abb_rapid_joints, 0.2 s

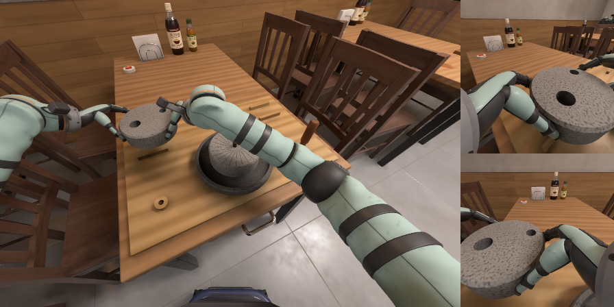R joints 88 14 -43 78 57 -70 101, 637 188 121, -5 70 -72, 100 7 0, 81, tips 10 -15 101, 17 93 102, 4 90 105. L joints 42 65 1 99 104 -72 60, 627 304 121, 6 -70 -71, -100 -9 0, 81, tips 11 15 101, 17 -94 102, 5 -90 105. Torso joints 93. Base. Head 0 31. Camera 268 4 441, 62 0 -79, 0 -100 0
T_ROB_R: MoveAbsJ [87.6,13.5,-43.3,77.7,57.4,-70.4,100.6], vmax, fine, tool0;
T_ROB_R: g_MoveTo 80.6;
T_ROB_R: Set_thumb [9.5,-15.3,101.0];
T_ROB_R: Set_index [17.2,93.5,102.4];
T_ROB_R: Set_middle [3.8,89.5,105.0];
T_ROB_L: MoveAbsJ [41.8,64.6,1.0,98.8,103.7,-71.9,60.1], vmax, fine, tool0;
T_ROB_L: g_MoveTo 80.6;
T_ROB_L: Set_thumb [11.3,15.1,101.4];
T_ROB_L: Set_index [17.1,-93.7,102.3];
T_ROB_L: Set_middle [4.6,-89.9,105.4];
Set_torso [93.3];
Set_base [0.0,0.0,0.0];
Set_head [0.1,31.1];

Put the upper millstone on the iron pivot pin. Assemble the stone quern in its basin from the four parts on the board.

T_ROB_R: MoveAbsJ [85.5,18.1,-41.2,88.0,59.3,-77.7,107.3], vmax, fine, tool0;
T_ROB_R: g_MoveTo 79.6;
T_ROB_R: Set_thumb [32.1,15.7,106.0];
T_ROB_R: Set_index [24.2,69.4,108.4];
T_ROB_R: Set_middle [3.3,89.9,105.2];
T_ROB_L: MoveAbsJ [46.4,65.1,-3.1,103.3,103.3,-72.6,66.4], vmax, fine, tool0;
T_ROB_L: g_MoveTo 79.3;
T_ROB_L: Set_thumb [30.3,-12.9,106.4];
T_ROB_L: Set_index [24.0,-70.3,108.4];
T_ROB_L: Set_middle [5.0,-86.4,105.9];
Set_base [0.0,0.1,0.0];
